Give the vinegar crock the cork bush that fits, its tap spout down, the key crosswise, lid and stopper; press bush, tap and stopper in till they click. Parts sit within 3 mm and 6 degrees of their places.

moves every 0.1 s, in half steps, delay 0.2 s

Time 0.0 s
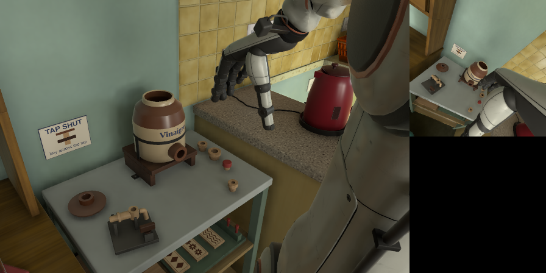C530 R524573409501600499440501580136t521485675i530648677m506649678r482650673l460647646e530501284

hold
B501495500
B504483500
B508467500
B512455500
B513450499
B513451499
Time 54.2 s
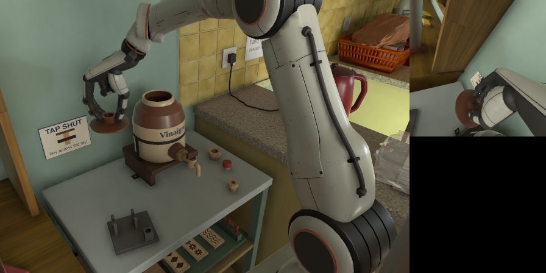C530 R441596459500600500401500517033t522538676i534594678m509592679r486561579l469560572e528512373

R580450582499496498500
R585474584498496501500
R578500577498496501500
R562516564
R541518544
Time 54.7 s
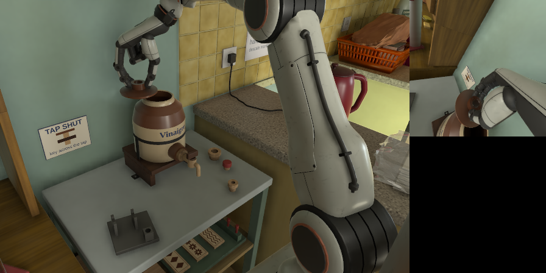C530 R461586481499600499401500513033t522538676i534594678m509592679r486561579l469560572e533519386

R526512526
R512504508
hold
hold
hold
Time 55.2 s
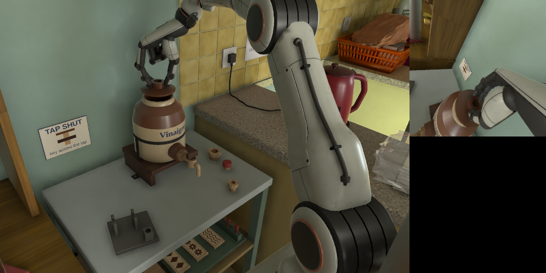C530 R468590488500600498401500513033t522538676i534594678m509592679r486561579l469560572e534524391

hold
hold
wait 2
R499506496502500499500
R498518494503500501500
R499520496503500501500
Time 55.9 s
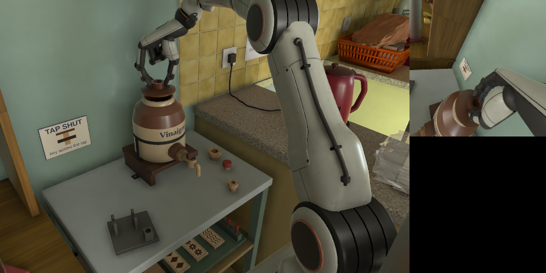C530 R467592487500600499401500513033t522538676i534594678m509592679r486561579l469560572e534524391

R502512499
R501508497
R501506497
R501500497
hold
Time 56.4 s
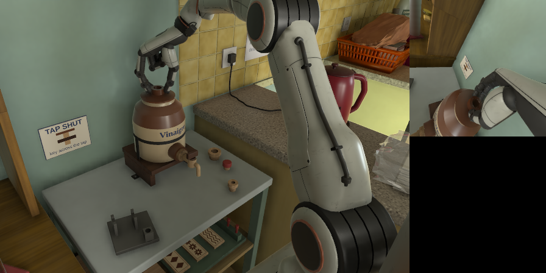C530 R467596487500600500401500513034t522538677i534594678m509592678r486561579l469560572e534523390

hold
Rt501512497i499494498m500493497
Rt500501500i500499500m500499500
Rt500499500i500501500m500501500
R501498497t500499500i500502500m500502500
Rt500499500i500502500m500502500
Rt500498500i500503500m500503500
Rt500492500i500508500m500510500r500497504l501498504
R501492497t500492500i500508500m500510499r500496505l500498504
R508474493505498502500t500495500m500506499r500497509l501497508
R518456486510498503500t500499500r500499507l500499505
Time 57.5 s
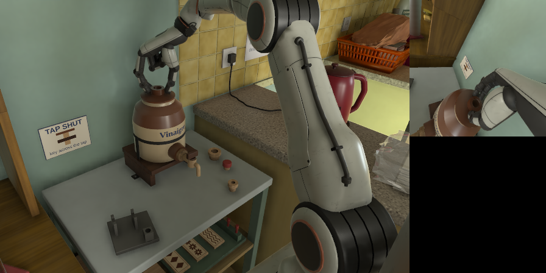C530 R467595487500600500401500513052t522529677i534603678m509603678r486558583l469558575e534523390

R543444474512496502500r500499505l500500504
R568450466513494501500r500500503l501500502
R595482462511496500500r500500503l501500502
R606524464r500500503l501500502
R607558470499500496500l500500502
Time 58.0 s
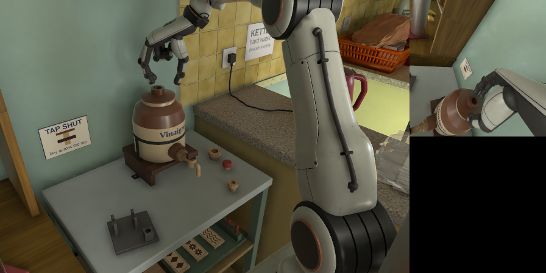C530 R478585482497599510401496509055t521528677i534605678m509605678r486557591l469556582e542511377

R601574477496500495500l500499502
R593586480491500495500
R587594487490502496500
R579600492490502497500l501500500
R572604497492500497500
